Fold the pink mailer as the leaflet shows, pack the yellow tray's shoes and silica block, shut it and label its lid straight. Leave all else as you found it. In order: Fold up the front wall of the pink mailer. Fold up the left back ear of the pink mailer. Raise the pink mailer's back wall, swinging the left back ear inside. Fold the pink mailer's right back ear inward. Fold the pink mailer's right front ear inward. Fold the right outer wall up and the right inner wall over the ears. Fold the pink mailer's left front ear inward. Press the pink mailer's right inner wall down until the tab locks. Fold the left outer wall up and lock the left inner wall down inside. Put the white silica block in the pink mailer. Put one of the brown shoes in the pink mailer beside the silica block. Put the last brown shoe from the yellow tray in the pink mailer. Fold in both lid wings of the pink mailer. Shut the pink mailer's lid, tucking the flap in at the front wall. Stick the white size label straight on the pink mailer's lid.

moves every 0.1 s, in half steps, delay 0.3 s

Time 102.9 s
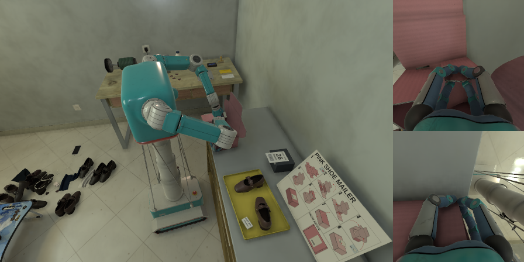C542 R512750473490598485413499549009t500486622i505500622m500508622r487500623e518665417 L524738535529595508555477580004t500509623i508500623m500492623r492500623e482647586

L493502500
L497502499500500500500
hold
hold
R498506501t500505498i492500495m500493496r509500495
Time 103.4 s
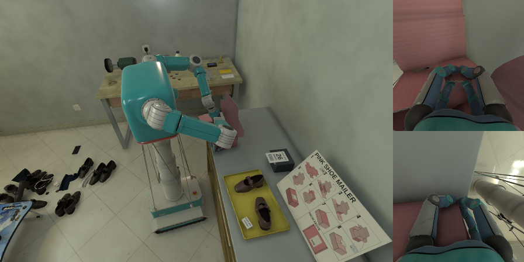C542 R512751473490598484412499547008t500486622i505500622m500508622r487500623e518665418 L520739535534593511550472582004t500509623i508500623m500492623r492500623e482648587

R498514501t500503498i494500496m500495497r507501496
R498520501t500502499i496500497m500496498r505501497
R497526499499498506500i496500498m500497499r503500498
Ri497500499m500498500r502500499
Rt500502499i497500499m500499499
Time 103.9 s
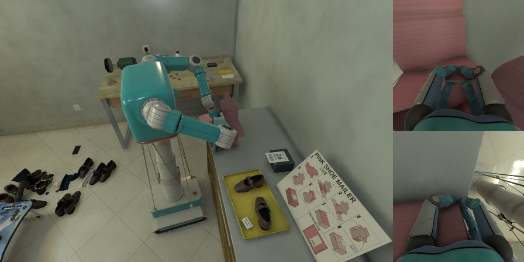C542 R513751474491598485412499548009t500485622i506500622m500508621r488500622e518666418 L520739536535593511550472582004t500509623i508500623m500492623r492500623e482648586

Rt500501500i497500499r501500500 Lt500492496m500511494
Ri498500499m500499499
hold
Rm500499500
R499522498t500503499i496500498m500497499r503500499
R499510498t500506497i491500495m500492496r507500496
R500496500i492500495m500493496 Lt500494497i492500496m500509496r508500496
R500494500t500501499i498500499m500498499r502500499 Lt500498499i497500499m500503499r503500499
Rt500499500i502500500m500502500r499500500 Lt500501500i501500500m500499500r499500500
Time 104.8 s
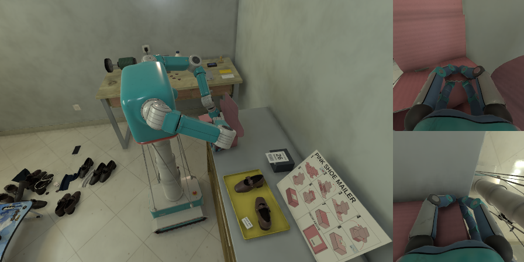C542 R513751474491599485412499547011t500485623i507500623m500509622r487500622e518666418 L520739535535593511550472582004t500509623i508500623m500492623r492500623e482648586

Rt500497501i503500501m500504501r498500500 Lt500502500i502500500m500498500r498500500
Rt500496500i504500500m500505500r497500499 Lt500503500i503500500m500497500r497500500
Rt500495500i505500500m500505500r496500500 Lt500504500i504500500m500495500r496500500
Rt500493500i513500500m500510500r493500500 Lt500510500i511500500m500489500r489500500
Rt500497500m500509501 Lt500511500i512500500m500487500r491500500
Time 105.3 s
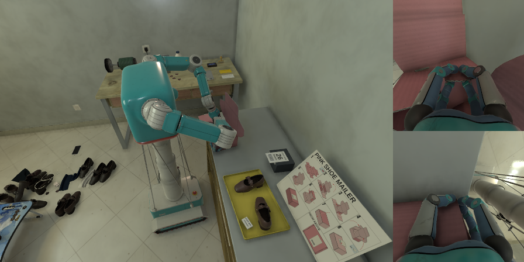C542 R513750474489598484412498547014t500483623i508500623m500510622r485500623e518665418 L520739535534593511550472582007t500511623i510500623m500490623r491500623e482648587

L497500499t500507500i508500500m500487500
Rt500501500 Lt500501500i503500500m500490500
Rt500501500 Lm500493500
Lt500497499i496500499m500502500r504500499
Lt500494497i491500496m500510497r510500496
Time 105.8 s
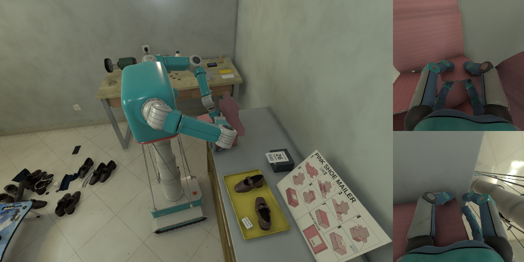C542 R513750474488598484412497547030t500477623i520500623m500520623r479500623e518665418 L520739535534593511550472582029t500522623i521500623m500479622r481500623e482649586

Lt500492497i488500495m500514496r513500495
Lt500495498i493500497m500510497r508500497
Lt500503502i506500503m500497503r492500503
Lt500506503
L497496499t500506502m500493503
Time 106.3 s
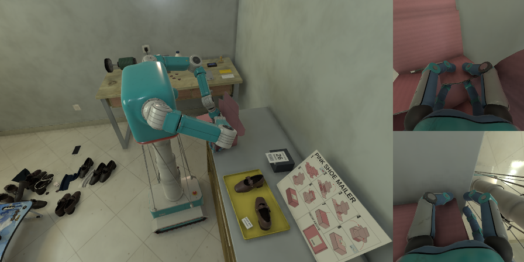C542 R513750474488598484412497547030t500478623i521500623m500521623r478500623e518665418 L520739535534593511550472582017t500516621i512500620m500485620r490500620e482649586

L496496501t500502501m500497501
hold
Lt500499500
hold
hold
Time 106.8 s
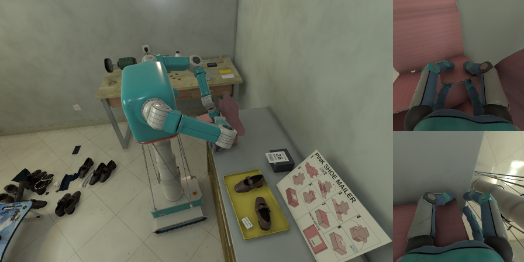C542 R513750474488598484412497547030t500478623i521500623m500521623r478500623e518665418 L520739535534593511551472582027t500521624i519500623m500480623r481500623e482648587

R500500500500496500500t500502499i497500499m500497499r503500499 L496484498t500507499i508500500m500492500r492500500
R502500499499492498500t500508497i489500496m500489496r511500496 L491468497t500516500i517500500m500484500r484500500
R502502499501492497500t500503499i496500499m500496499r504500499 L484450498t500523500i524500500m500476500r476500500
R500506500502494499500t500508497i488500495m500488495r511500495 L477442501498498501500t500525500i526500500m500474500r474500500
R499510498500496500500t500496502i506500502m500506502r495500502 L457454514496494505500
R499514498i501500502m500501502r499500502 L438474526495490511500
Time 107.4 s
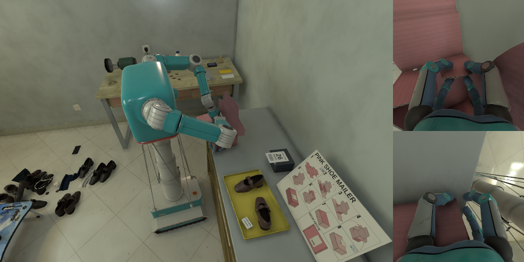C542 R513750474490598484410498544021t500482621i516500621m500516621r483500621e518665418 L519735535534593511550472582044t500530624i528500623m500472623r472500624e482645588

R499514498i502500503m500502503r494500503 L428488536494486513500
R498514497i499500502 L426494537494486513500
Ri497500501m500496501 L428502540493488512500e467492548
Ri496500500m500496500 L433510547494488509500
Ri495500500m500495500 L439522553498492497500
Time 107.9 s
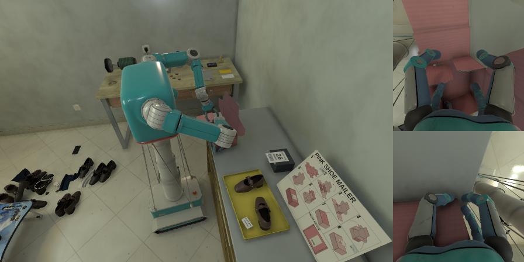C542 R513751474492598485409499541022t500479623i515500623m500515623r481500623e518665418 L502727542525596509544480587088t500551623i550500623m500450623r449500623e476640599

Ri495500500m500495500 L445534555502498484500
Ri495500500m500495500 L452540558504500478500
Ri495500500m500495500 L458542556503500476500
Ri494500500m500494500 L464540550505500475500
Ri494500499m500499499 L468534543508500473500
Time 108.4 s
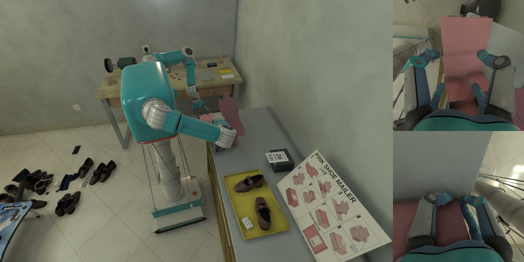C542 R513751474492599485409499541018t500479623i511500623m500510623r480500623e518665418 L487733554529595509539480590088t500551623i551500623m500449623r449500623e464645613

Rt500504499i494500496m500493496r505500498 L475524531511500473500
Rt500511495i484500489m500484489r515500493 L483514521511500473500
Rt500517491i477500482m500475482r523500487 L487510516514498474500
Rt500499501i499500500m500499500r501500502 L487510513514498474500
Rt500500501i495500497m500494497r498500501 L489510512514498474500
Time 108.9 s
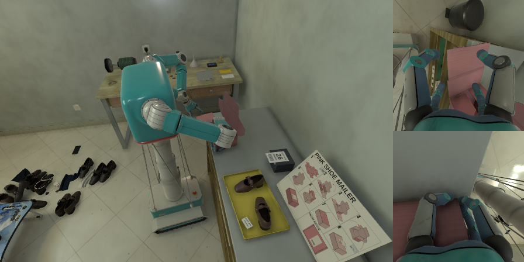C542 R513751474492598485409499541014t500481623i507500624m500508624r482500622e518665418 L479741566551585515532465588088t500551623i551500623m500449623r449500623e451657618

Rt500506497i485500491m500485491r507500497 L491514511514498474500e487546484
Rt500514492i476500482m500476482r517500489 L492526510513500472500e487552480
Rt500515492i475500482m500475481r518500489 L495536511513500472500e485554477
Ri476500482 L513534513508500480500
Rt500513493 L536524515504500488500
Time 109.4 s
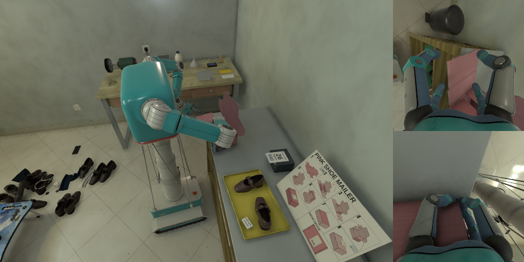C542 R513751474492598484409499542009t500485622i506500623m500507623r488500620e518665418 L476745570569568525520448583088t500551623i551500623m500449623r449500623e446669615

L550510517
L547502517
L528498510
hold
hold
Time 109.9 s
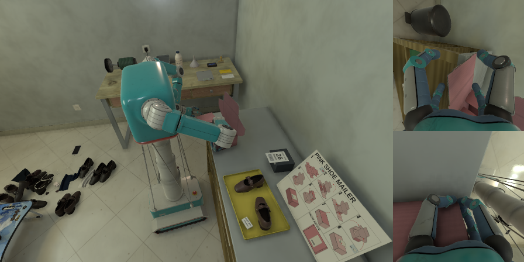C542 R513751474492598484409499542007t500486621i505500622m500506623r488500620e518665418 L484751574578556529513442580088t500551623i551500623m500449623r449500623e447673613

hold
L501498502
L501494502
L500476500496502498500
L502454499493504497500e501468519
L504432495489506495500e502450528
